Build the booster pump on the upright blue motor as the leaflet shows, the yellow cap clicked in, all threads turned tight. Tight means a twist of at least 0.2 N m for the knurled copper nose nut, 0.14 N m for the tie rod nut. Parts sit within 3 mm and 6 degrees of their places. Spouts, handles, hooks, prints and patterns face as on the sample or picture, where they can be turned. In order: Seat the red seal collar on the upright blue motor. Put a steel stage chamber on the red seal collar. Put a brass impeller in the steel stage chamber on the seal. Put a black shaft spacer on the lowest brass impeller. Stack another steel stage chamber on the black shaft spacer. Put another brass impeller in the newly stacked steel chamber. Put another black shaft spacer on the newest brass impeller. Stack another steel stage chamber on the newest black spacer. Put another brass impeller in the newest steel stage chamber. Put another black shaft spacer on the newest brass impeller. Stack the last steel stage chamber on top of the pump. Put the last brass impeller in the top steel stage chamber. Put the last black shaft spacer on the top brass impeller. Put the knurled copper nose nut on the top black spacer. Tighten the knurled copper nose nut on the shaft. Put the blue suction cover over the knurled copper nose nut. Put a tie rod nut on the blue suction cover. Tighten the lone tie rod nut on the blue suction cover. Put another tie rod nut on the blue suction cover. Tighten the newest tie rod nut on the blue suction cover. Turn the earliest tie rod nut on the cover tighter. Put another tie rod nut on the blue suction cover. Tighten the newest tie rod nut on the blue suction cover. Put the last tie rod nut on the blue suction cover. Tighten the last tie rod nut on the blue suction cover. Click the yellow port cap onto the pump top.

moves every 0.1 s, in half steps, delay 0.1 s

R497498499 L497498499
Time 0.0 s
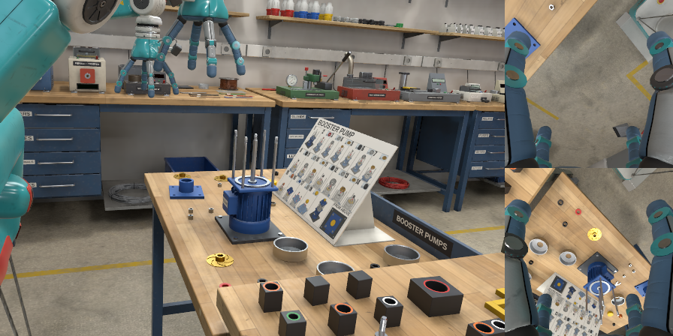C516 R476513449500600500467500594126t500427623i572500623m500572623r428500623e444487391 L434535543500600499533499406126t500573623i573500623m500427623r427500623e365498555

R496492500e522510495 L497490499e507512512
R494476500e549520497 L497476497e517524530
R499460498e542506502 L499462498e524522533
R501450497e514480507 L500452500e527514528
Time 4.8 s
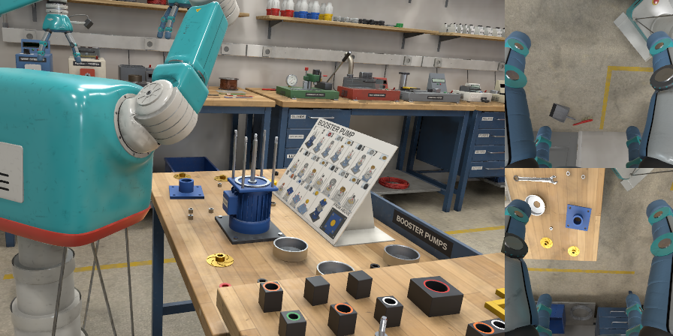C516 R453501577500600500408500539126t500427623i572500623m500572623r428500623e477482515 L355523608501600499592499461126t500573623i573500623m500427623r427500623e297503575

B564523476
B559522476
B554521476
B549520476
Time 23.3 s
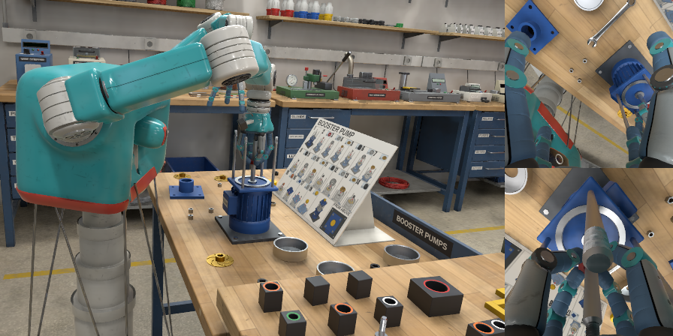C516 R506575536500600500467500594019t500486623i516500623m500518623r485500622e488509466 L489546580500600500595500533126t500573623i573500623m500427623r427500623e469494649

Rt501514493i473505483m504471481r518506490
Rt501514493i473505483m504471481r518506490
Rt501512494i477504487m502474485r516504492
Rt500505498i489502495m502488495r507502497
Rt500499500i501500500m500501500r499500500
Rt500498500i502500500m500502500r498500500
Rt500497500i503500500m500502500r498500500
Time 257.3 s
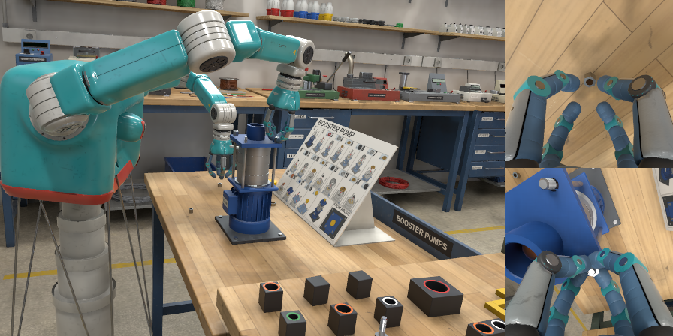C516 R518557531485599507552514416008t500494619i508500622m500516624r490500622e477503474 L481613625500600500526500404028t500520623i521500623m500479623r479500623e441533678

R507496484506464500500t500498500i502500500m500502500r499500499
R505494487516412496500t500498499i503500499m500504500r498500499
R503494490519388494500t500498499i503500499m500505500r498500499e508518493
R500498494519382492500t500495500i507500499m500503500r495500500e507516495
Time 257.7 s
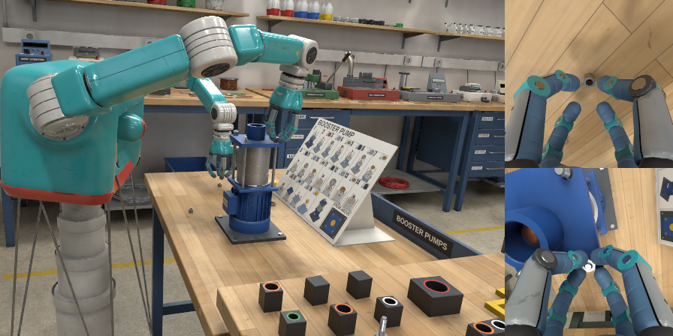C516 R519557529483598508587519454016t500489620i513500623m500519624r487500622e478506472 L481613625500600500526500404028t500520623i521500623m500479623r479500623e441533678

R499498498520382492500t500492502i508500500
R499498498520382492500t500493503i504500501m500498500r498500501
R498498501520382490500t500497502i501500501e507516497
R496498502520384490500t500500501r500500501
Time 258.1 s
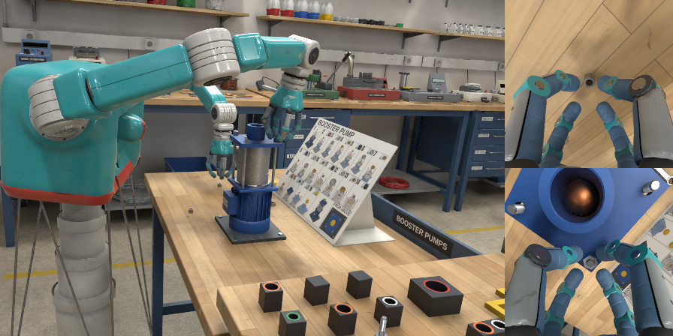C516 R519557529483598508591512540024t500482623i519500623m500519624r483500623e480510471 L481613625500600500526500404028t500520623i521500623m500479623r479500623e441533678

R496496502520382492500
R498498501520382492500i499500500e504516500
R500498500520382490500
R496496500520384490500
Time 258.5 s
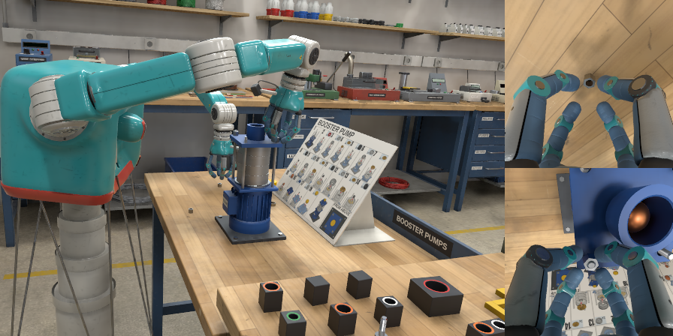C516 R519557529483598508537499593022t500483623i517500623m500518624r483500623e481513471 L481613625500600500526500404028t500520623i521500623m500479623r479500623e441533678

R496496500520384492500e504512498
R498498501520384492500
R498496501520384490500
R498498501520382490500e501512497
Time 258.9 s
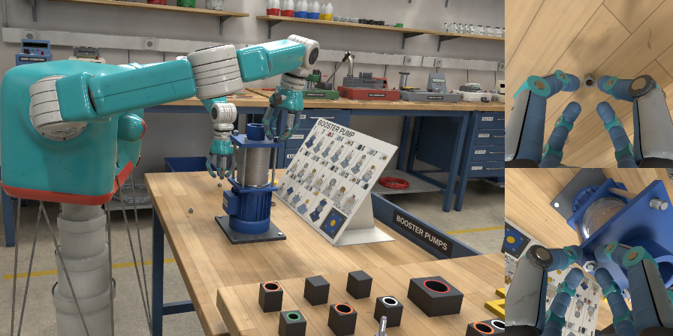C516 R519557529483598508453485587022t500483623i517500623m500518624r483500623e482516471 L481613625500600500526500404028t500520623i521500623m500479623r479500623e441533678

R498498501520382492500
R498498501520384492500t500503500i497500500m500495499r504500500
R497500499520384490500t500505500i495500500m500494500r505500500e504512498
R497502499518388486500r505500500
